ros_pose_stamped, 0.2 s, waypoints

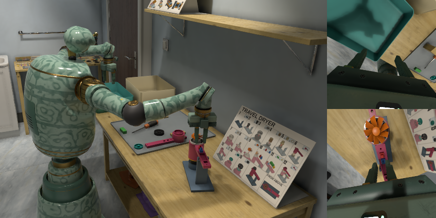R 384 -633 198, 1 0 -100, 86 -51 1, 23. L 439 301 210, 0 0 -100, 19 -98 0, 80. Base. Camera -432 -1421 792, 57 73 -38, 80 -60 3
right_pose: {position: {x: 0.3838, y: -0.6327, z: 0.1980}, orientation: {x: 0.868, y: 0.496, z: 0.002, w: 0.003}}
right_gripper: {position: 0.0229}
left_pose: {position: {x: 0.4394, y: 0.3009, z: 0.2102}, orientation: {x: 0.996, y: 0.094, z: 0.000, w: 0.000}}
left_gripper: {position: 0.0800}
base: {forward: 0.0000, left: 0.0000, turn_left: 0.000}

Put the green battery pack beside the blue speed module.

right_pose: {position: {x: 0.3777, y: -0.5465, z: 0.2085}, orientation: {x: 0.870, y: 0.494, z: -0.001, w: 0.010}}
right_gripper: {position: 0.0339}
left_pose: {position: {x: 0.4391, y: 0.3012, z: 0.2102}, orientation: {x: 0.996, y: 0.094, z: 0.000, w: 0.002}}
